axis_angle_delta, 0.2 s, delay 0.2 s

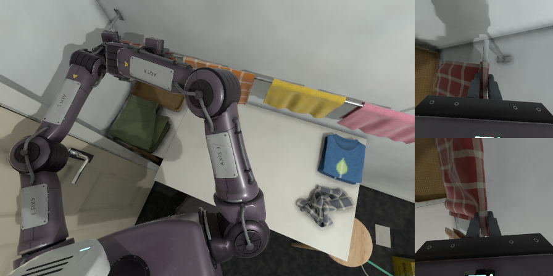R 728 -150 419, 66 -36 -66, 52 -41 75, 15. L 862 25 420, 88 -9 -46, 41 -33 85, 14. Base. Camera 141 -204 988, 33 -1 -94, -28 -96 -9

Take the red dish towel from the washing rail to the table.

right position: -0.5 0.4 0.9; rotation: -0.67 -0.25 -0.70 0.7; gripper: 1.2
left position: -0.7 0.4 0.8; rotation: 0.01 -1.00 -0.06 0.2; gripper: 1.1
base: 0.0 0.0 0.0
